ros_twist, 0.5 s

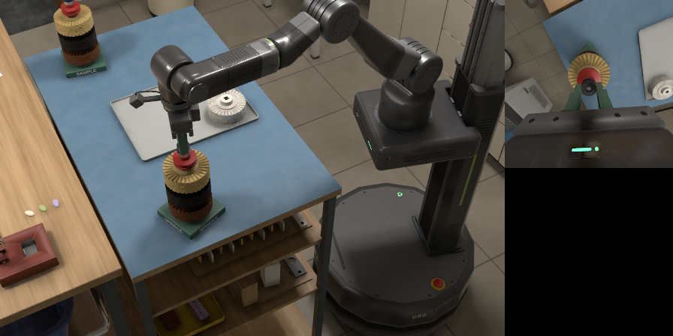R 701 231 259, 0 0 -100, 2 -100 0, 27. Base. Camera 730 1383 1428, -11 -66 -74, -98 18 -2

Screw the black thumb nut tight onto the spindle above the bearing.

twist: {linear: {x: 0.000, y: 0.000, z: 0.000}, angular: {x: 0.00, y: 0.00, z: -2.04}}
gripper: {position: 0.000}
cmd_vel: {linear: {x: 0.000, y: 0.000}, angular: {z: 0.000}}
